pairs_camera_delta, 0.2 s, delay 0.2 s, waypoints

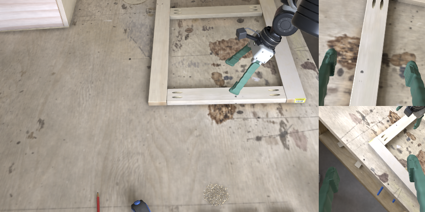R 655 -289 1082, -57 74 36, -75 -64 15, 124. L 239 -98 1208, -48 58 65, 4 -73 68, 124. Camera 920, -7 -69 -72

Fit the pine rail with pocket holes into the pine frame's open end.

R: position x=+0 y=+0 z=+0 | L: position x=+29 y=-32 z=-36 rotation rx=-0.5 ry=-0.1 rz=-0.3
